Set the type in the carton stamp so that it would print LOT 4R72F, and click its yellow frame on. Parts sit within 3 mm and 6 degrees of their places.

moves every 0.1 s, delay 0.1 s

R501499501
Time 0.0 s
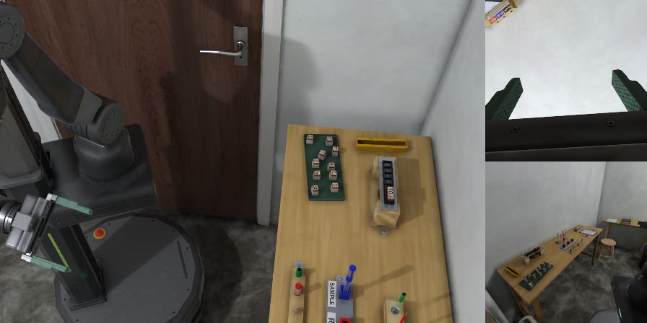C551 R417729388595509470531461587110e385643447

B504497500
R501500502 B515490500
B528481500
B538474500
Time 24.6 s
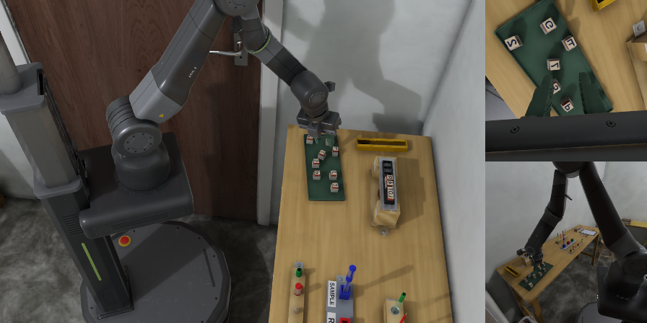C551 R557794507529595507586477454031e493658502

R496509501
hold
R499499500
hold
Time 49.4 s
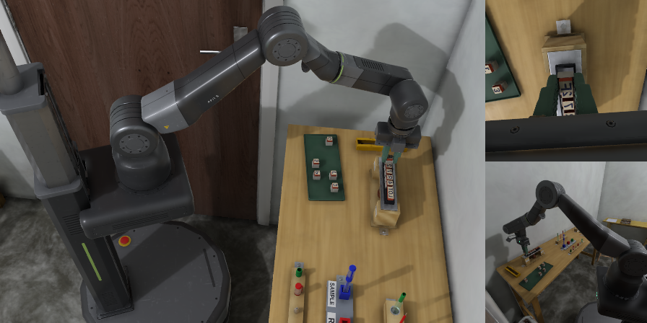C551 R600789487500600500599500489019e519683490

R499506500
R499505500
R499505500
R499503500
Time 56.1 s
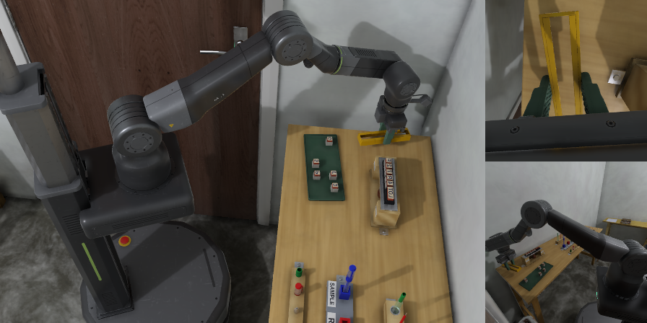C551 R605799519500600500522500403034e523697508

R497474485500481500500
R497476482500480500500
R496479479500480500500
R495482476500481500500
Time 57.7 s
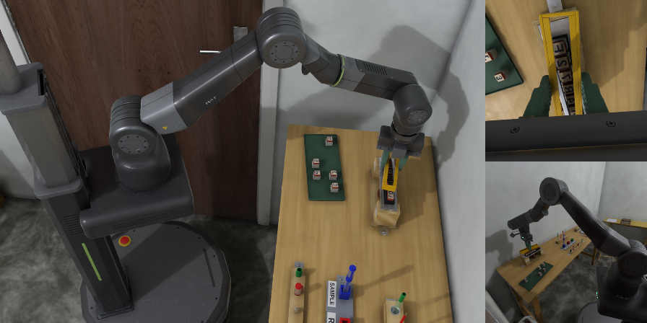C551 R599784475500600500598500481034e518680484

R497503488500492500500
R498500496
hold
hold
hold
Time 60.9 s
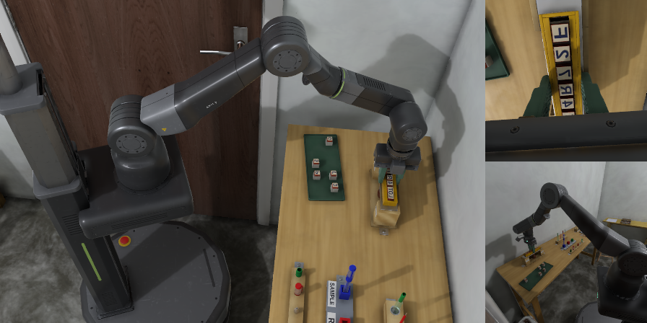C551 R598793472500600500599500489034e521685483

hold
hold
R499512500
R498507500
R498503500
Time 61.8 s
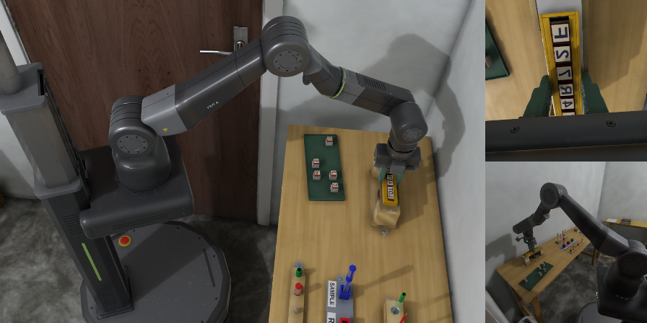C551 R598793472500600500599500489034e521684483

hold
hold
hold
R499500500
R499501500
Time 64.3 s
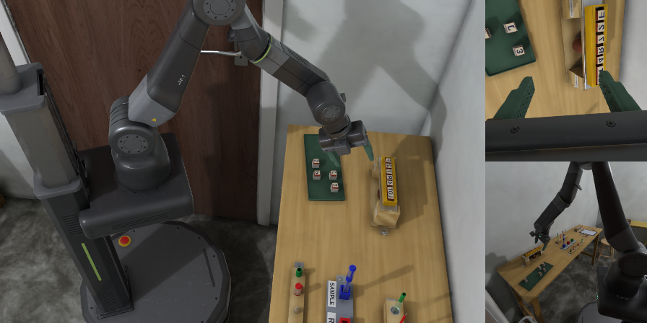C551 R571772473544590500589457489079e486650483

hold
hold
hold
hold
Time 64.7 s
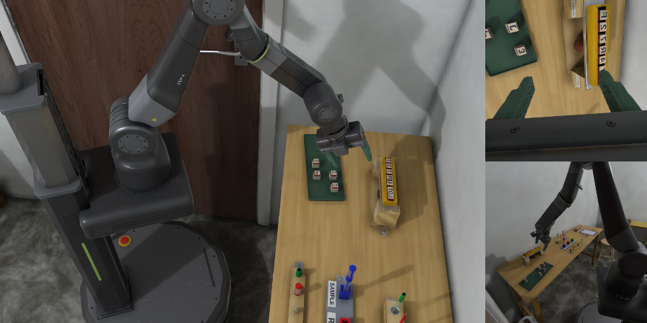C551 R571772473544590500589457489079e485650483

hold
hold
hold
hold
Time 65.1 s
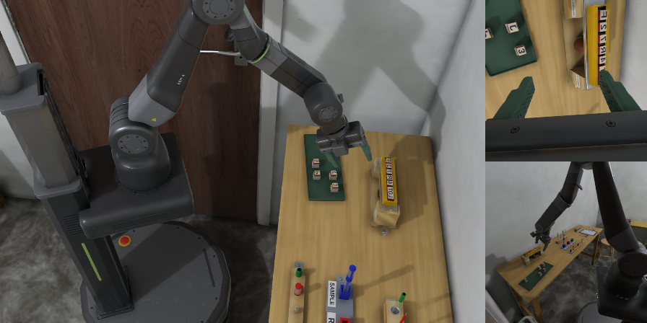C551 R571772473544590500589457489079e485650483

hold
hold
hold
hold
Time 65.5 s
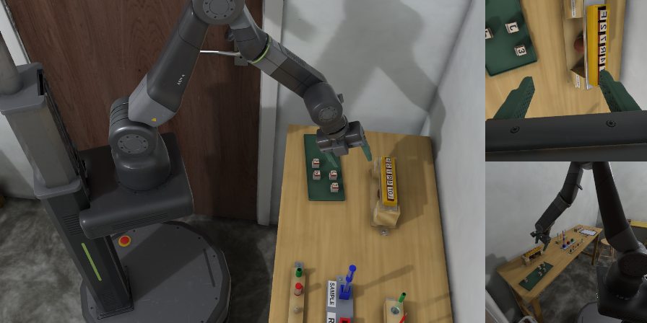C551 R571772473544590500589457489079e485650483

done
